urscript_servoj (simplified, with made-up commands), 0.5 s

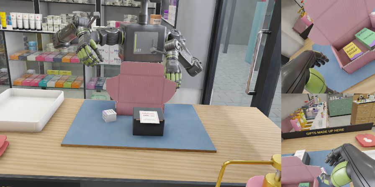R joints 68 76 -46 102 73 -61 76, 553 -372 1112, 41 55 -73, 81 -59 1, 28, tips 15 26 124, 21 68 125, 4 68 125, -12 69 122, -27 71 109. L joints 61 7 -49 93 27 -91 39, 554 -27 969, 9 -4 -99, -95 30 -10, 85, tips 15 3 124, 21 -97 125, 4 -97 125, -13 -97 122, -28 -98 106. Torso joints 387. Base. Camera 1587 -537 1357, -88 31 -35, 31 95 6
right: servoj([1.1893, 1.3259, -0.7964, 1.7823, 1.2743, -1.0716, 1.3258])
right: rq_move(182)
right: set_thumb([0.015, 0.026, 0.124])
right: set_index([0.021, 0.068, 0.125])
right: set_middle([0.004, 0.068, 0.125])
right: set_ring([-0.012, 0.069, 0.122])
right: set_little([-0.027, 0.071, 0.109])
left: servoj([1.0591, 0.1235, -0.8622, 1.6312, 0.4776, -1.5907, 0.6728])
left: rq_move(28)
left: set_thumb([0.015, 0.003, 0.124])
left: set_index([0.021, -0.097, 0.125])
left: set_middle([0.004, -0.097, 0.125])
left: set_ring([-0.013, -0.097, 0.122])
left: set_little([-0.028, -0.098, 0.106])
set_torso([0.387])
set_base([0.000, 0.000, 0.0000])

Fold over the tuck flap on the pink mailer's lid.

right: servoj([1.1921, 1.3265, -0.7954, 1.7919, 1.2701, -1.0763, 1.3339])
right: set_index([0.021, 0.069, 0.125])
right: set_middle([0.004, 0.069, 0.125])
right: set_ring([-0.012, 0.070, 0.122])
left: servoj([1.0570, 0.1300, -0.8590, 1.6411, 0.4803, -1.5940, 0.6728])
left: set_middle([0.004, -0.098, 0.125])
left: set_ring([-0.013, -0.098, 0.122])
left: set_little([-0.027, -0.098, 0.106])
set_base([0.001, -0.002, 0.0002])
